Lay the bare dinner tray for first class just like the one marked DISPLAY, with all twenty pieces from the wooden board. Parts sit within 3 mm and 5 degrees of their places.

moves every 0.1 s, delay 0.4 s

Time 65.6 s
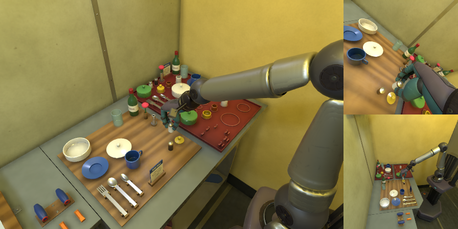C542 R500647401500600500425500567014t515530625i525559626m506559625r490541557l478541552e572546330

R535506562
R534512561t502513496i498491497
R532523557501501500500t502515496m500495498
R529533550i498490497
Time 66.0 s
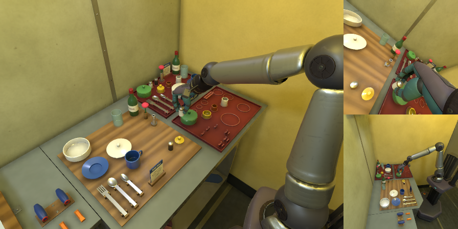C542 R511644421500600500426500567014t515530625i525559626m506559625r490542556l478542551e574549340

R522541537
R515544524500501500500
R508539512
R503531504t502511497i498492497m500497498l500500499
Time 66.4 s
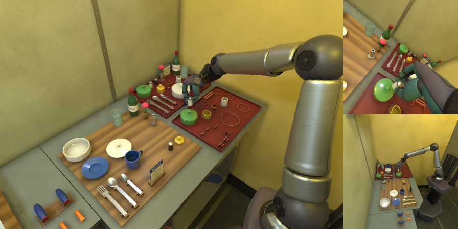C542 R521648441500600500427500568014t515530624i525559626m506559625r490543556l478542551e577555354

R501519501
Rm500497499
hold
hold
